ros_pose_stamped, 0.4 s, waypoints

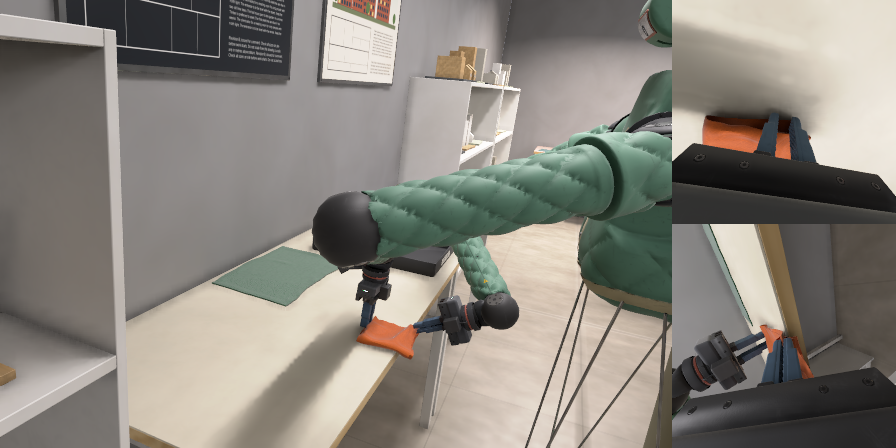R 501 36 17, 89 5 -45, -45 4 -89, 2. L 632 73 14, 7 0 -100, 1 -100 0, 17. Base. Camera 246 1229 618, 38 -88 -28, -91 -42 8
right_pose: {position: {x: 0.5009, y: 0.0361, z: 0.0167}, orientation: {x: -0.600, y: 0.604, z: -0.348, w: 0.392}}
right_gripper: {position: 0.0019}
left_pose: {position: {x: 0.6320, y: 0.0730, z: 0.0144}, orientation: {x: -0.999, y: -0.006, z: -0.035, w: 0.001}}
left_gripper: {position: 0.0168}
base: {forward: 0.0000, left: 0.0000, turn_left: 0.000}

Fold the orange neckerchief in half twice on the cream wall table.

right_pose: {position: {x: 0.5009, y: 0.0361, z: 0.0168}, orientation: {x: -0.601, y: 0.604, z: -0.348, w: 0.391}}
right_gripper: {position: 0.0139}
left_pose: {position: {x: 0.6319, y: 0.0729, z: 0.0130}, orientation: {x: -0.999, y: -0.006, z: -0.035, w: 0.001}}
base: {forward: 0.0000, left: -0.0001, turn_left: 0.000}
